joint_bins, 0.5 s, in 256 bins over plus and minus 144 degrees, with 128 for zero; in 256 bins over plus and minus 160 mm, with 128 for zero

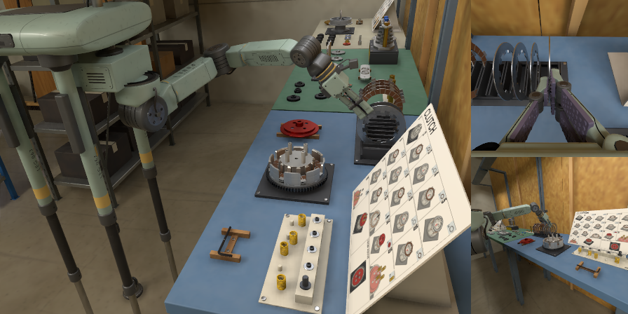R joints -73 100 79 102 103 61 -36, 859 178 153, 71 0 -71, 1 -100 0, 2. Torso joints 618. Base. Camera 834 -919 605, -29 82 -49, 95 29 -8

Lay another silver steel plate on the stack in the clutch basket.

116 129 118 139 119 133 127 0 128 128 128 128
